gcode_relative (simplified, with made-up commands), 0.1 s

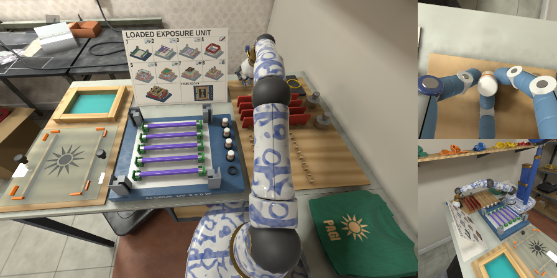R 784 -99 29, 44 8 -89, -33 -91 -24, 17, tips 0 -16 146, 15 9 146, -14 8 146. Base. Head -5 53. Camera 14 145 580, 60 -5 -80, -9 -100 0

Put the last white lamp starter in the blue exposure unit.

G91 G1 X0.0 Y0.0 Z0.0 A0.0 B0.0 C0.0 S19.1
M100 (index) 1.4 0.3 1.9
M100 (middle) -0.6 0.1 2.0
